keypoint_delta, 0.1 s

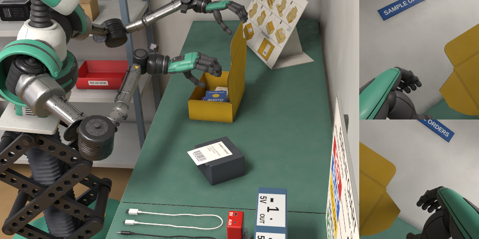R 33 756 1461, 67 74 1, 74 -67 -11, 58, tips 15 11 124, 21 84 125, 4 84 125, -12 85 121, -28 86 109. L 153 758 1875, 56 74 -38, -69 67 29, 59, tips 15 -10 125, 21 -84 125, 4 -84 125, -12 -84 121, -28 -86 109. Base. Camera 982, -4 53 85, 100 8 0

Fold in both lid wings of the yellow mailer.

R527507496496504500503498498t500499500i500500500m500500500r500500500l500500500 L523507490500500500500500501t500500500i500499500m500500500r500499500l500500500 B500500500
